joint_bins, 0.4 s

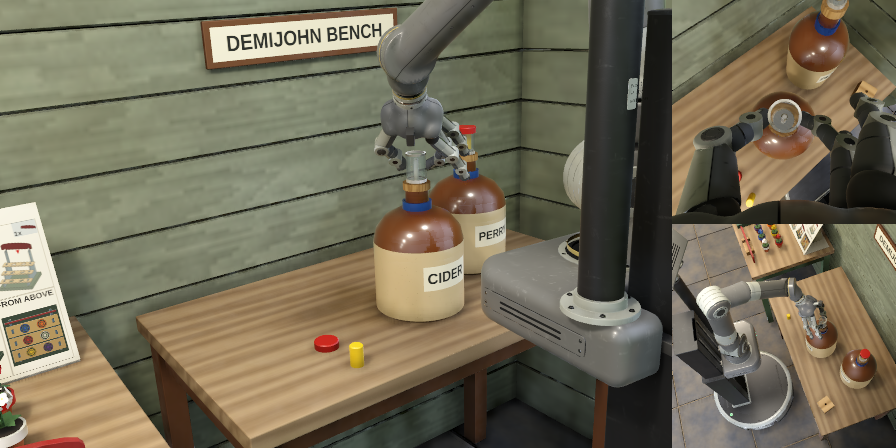R joints -63 -4 -40 132 139 -50 21, 523 24 312, 49 -37 -79, -60 -80 -1, 32, tips 0 -28 175, 30 94 176, 0 27 177, -30 94 177. Torso joints 671. Camera -585 755 612, 85 -42 -30, -46 -89 -6

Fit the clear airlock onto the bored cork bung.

129 135 128 131 122 138 132 28 128 128 128 128 128 128 128 128 128 128 128 128 127
